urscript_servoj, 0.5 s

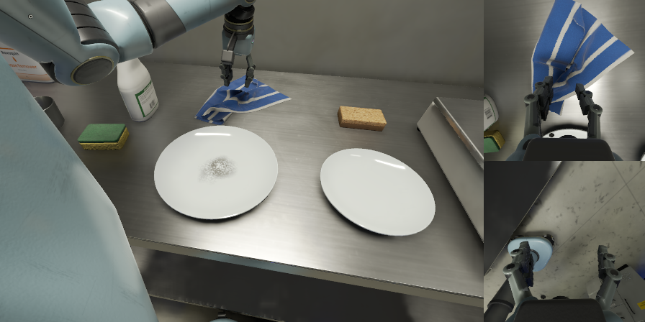R joints 22 20 71 18 -94 -7, 486 -405 889, 0 0 -100, 0 -100 0, 104. L joints 15 41 82 31 -93 32, 452 556 975, 9 18 -98, 63 -78 -8, 42. Torso joints 610. Camera 117 65 1289, 39 55 -73, 82 -58 0
servoj([0.3904, 0.3503, 1.2305, 0.3222, -1.6357, -0.1156]) # right
rq_move(0) # right
servoj([0.2684, 0.7202, 1.4351, 0.5336, -1.6236, 0.5639]) # left
rq_move(152) # left
set_torso([0.610])

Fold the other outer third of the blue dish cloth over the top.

servoj([0.3911, 0.3508, 1.2284, 0.3239, -1.6351, -0.1162]) # right
servoj([0.6051, 0.4079, 1.0824, 0.0036, -1.4515, 0.5286]) # left
